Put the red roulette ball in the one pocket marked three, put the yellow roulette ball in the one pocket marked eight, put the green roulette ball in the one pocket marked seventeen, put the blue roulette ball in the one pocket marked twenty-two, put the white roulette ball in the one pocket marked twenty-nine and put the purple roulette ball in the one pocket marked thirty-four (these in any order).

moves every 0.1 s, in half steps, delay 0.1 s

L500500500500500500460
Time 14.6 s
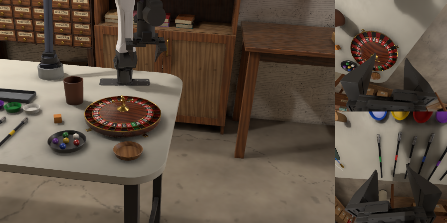C527 R322623512500600499600500508075 L486610558502600500599498512075

L498500497496502498460
L497500492492506496460
L490500480492516496477
L480500467495528496500
L473500458496538498500
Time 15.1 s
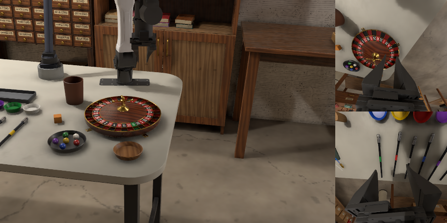C527 R322623512500600499600500508075 L484611556501600496600499501026

L469502453499542498500
L466506450502544499500
L466508450502542499500
L468512449500542497500
L468514449498540497500
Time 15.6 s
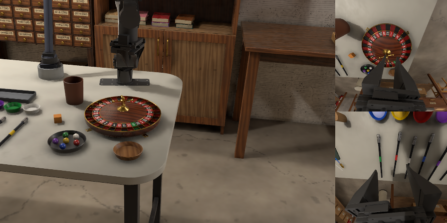C527 R322623512500600499600500508075 L477612544501600495595498468026

L468518446496540498500
L468520446496538498500
L467522444495536496500
L467524444495536496500
L467528444495536496500
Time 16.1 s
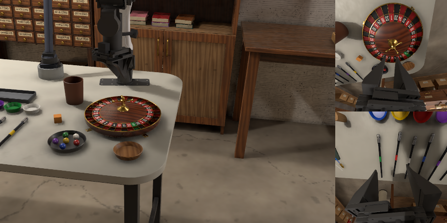C527 R322623512500600499600500508075 L469616532501600492580495440026

L467530444496536495500
L468532446496534495500
L470534445496532498500
L468534446496532498500
L467536444495532496500
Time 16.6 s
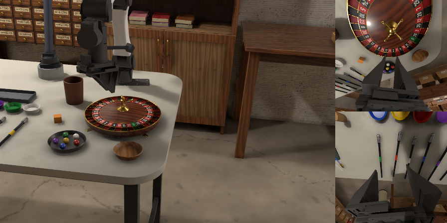C527 R322623512500600499600500508075 L461623519500599488560491421026

L467536447495532496500
L467538444495532496500
L467538444495530496500
L467538444495530496500
L467536444495530496500
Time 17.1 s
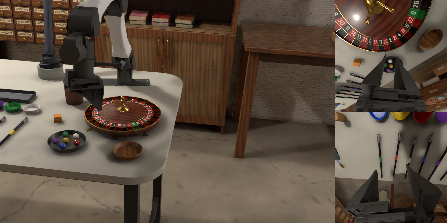C527 R322623512500600499600500508075 L454632506499599485538486409026

L466536446496530495500
L467532447496528495500
L467528447495528496500
L471524449495528496500
L473520452495524496500
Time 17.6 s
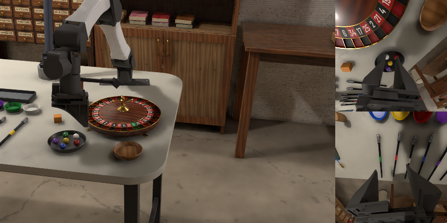C527 R322623512500600499600500508075 L446639494498598481515482403026

L479516466496518495500
L486512478498512497500
L493508491
L498504494
hold
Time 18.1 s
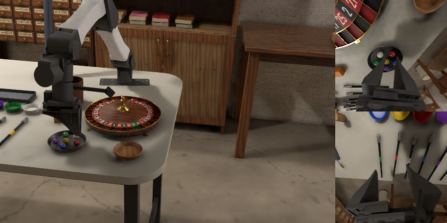C527 R322623512500600499600500508075 L442642488498598480504480402026

L499500498
hold
L499506496500502500500
L498514494
L497522492
L498528491
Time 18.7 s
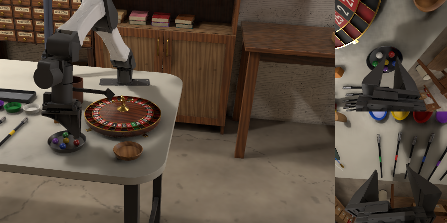C527 R322623512500600499600500508075 L442644487498598480504480402026

L497528492501500502500
L498522494
L499516498
hold
hold
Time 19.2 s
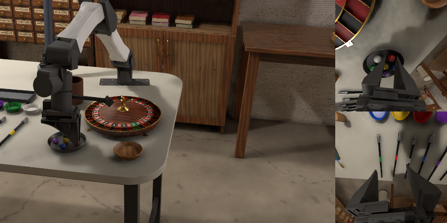C527 R322623512500600499600500508075 L442649486497598480504480402026

hold
L499502498498502501488
hold
hold
L500500500500500500500
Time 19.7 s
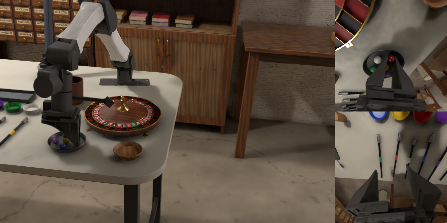C527 R322623512500600499600500508075 L442649486497598480503480402017

L499496498500500500497
L499486498
L503472500
L515456506503496500500
L528444514504492499500
L556446527507482499500
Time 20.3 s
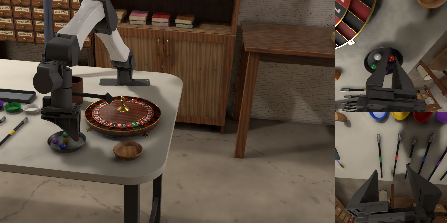C527 R322623512500600499600500508075 L442645486497598480504480402017

L579458540510474500500
L595474548511468501500
L599490550513466500500
L602498550514464502500
L600500551514462502500
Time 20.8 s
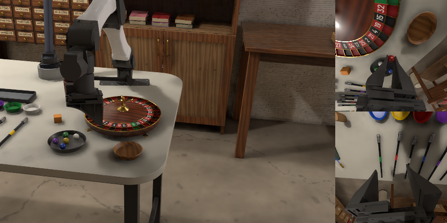C527 R322623512500600499600500508075 L460636495501599488524488404017

L600504554514462502500
L597510554512462503500
L589516550512464503500
L577520541510468503500
L552518528507478502500
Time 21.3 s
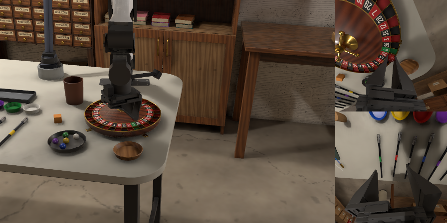C527 R322623512500600499600500508075 L484638507502600499552498415017

L528514516504486502500
L511508507
hold
hold
L500504500
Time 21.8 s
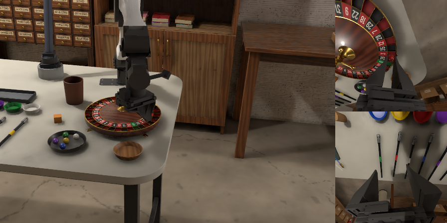C527 R322623512500600499600500508075 L491640511501600502561501421017

L500514500
L499522498
L499520498
L500512500500500500509
L500506500
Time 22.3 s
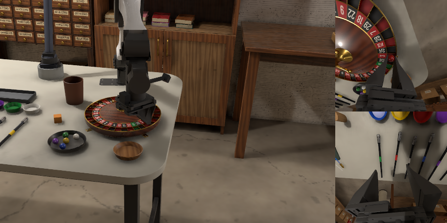C527 R322623512500600499600500508075 L491644511501600502561501421019

hold
hold
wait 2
L500490500
L497478500
L488464497
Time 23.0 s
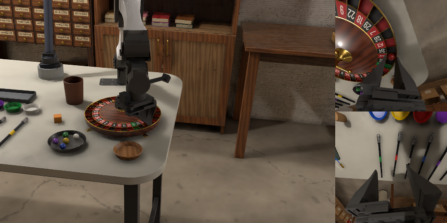C527 R322623512500600499600500508075 L491643511501600502561501421026

L475454491497500500500
L451456479494500499500
L428466469492498499500
L415482465492498499500
L406494464490498500500
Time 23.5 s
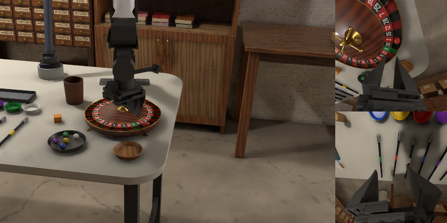C527 R322623512500600499600500508075 L481634506501600498561498421026

L401498463490498500500
L399500461488496501500
L401506463490496503500
L399512464490494503500
L397522465490494503500
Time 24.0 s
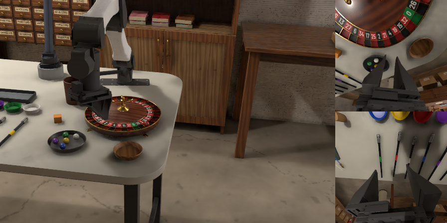C527 R322623512500600499600500508075 L458634497500599490563492423026

L399532467491492505500
L410538468492494506500
L425540472492494506500
L448534479
L470526488496496501500
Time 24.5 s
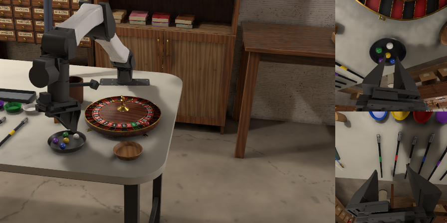C527 R322623512500600499600500508075 L438641491496599483567490427026

L487514493
L495508496
hold
hold
L499514496500500500500
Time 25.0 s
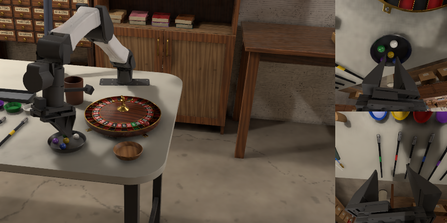C527 R322623512500600499600500508075 L434644489496598481568489428026

L498524494
L498526494
L499520496
hold
L502506499
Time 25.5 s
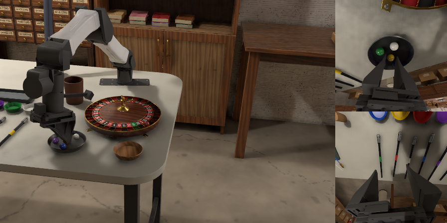C527 R322623512500600499600500508075 L434649488496598481568489428026

hold
hold
L500502500500500500488
hold
hold
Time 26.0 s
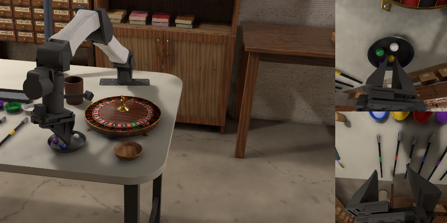C527 R322623512500600499600500508075 L434649488496598481568489428017

hold
L500500500
L500488500
L501474502
L503456513501498502500
L506446528503496500500
L515446559507490499500
